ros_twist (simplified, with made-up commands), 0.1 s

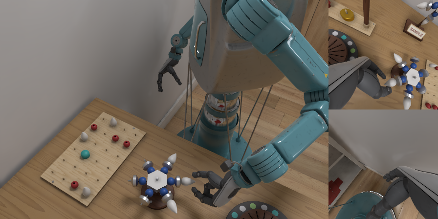R 195 -227 562, -16 77 -61, 78 -28 -56, 96, tips 15 -12 123, 21 106 124, 4 106 125. L 205 461 847, 62 -64 -45, -7 -62 78, 15, tips 14 -26 124, 15 -67 126, 7 -44 69. Base. Camera 333 858 1598, -7 -67 -74, -99 10 0

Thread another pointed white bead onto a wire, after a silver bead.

right_twist: {linear: {x: 0.000, y: 0.000, z: 0.000}, angular: {x: 0.00, y: 0.00, z: 0.00}}
right_gripper: {position: 0.096}
right_thumb: {thumb_x: 0.000, thumb_y: 0.000, thumb_z: 0.000}
right_index: {index_x: 0.000, index_y: 0.000, index_z: 0.000}
right_middle: {middle_x: 0.000, middle_y: 0.000, middle_z: 0.000}
left_twist: {linear: {x: 0.118, y: -0.012, z: 0.095}, angular: {x: 0.45, y: -0.04, z: -0.14}}
left_gripper: {position: 0.016}
left_thumb: {thumb_x: 0.000, thumb_y: 0.000, thumb_z: 0.000}
left_index: {index_x: 0.000, index_y: 0.000, index_z: 0.000}
left_middle: {middle_x: -0.010, middle_y: 0.001, middle_z: 0.014}
cmd_vel: {linear: {x: 0.000, y: 0.000}, angular: {z: 0.00}}
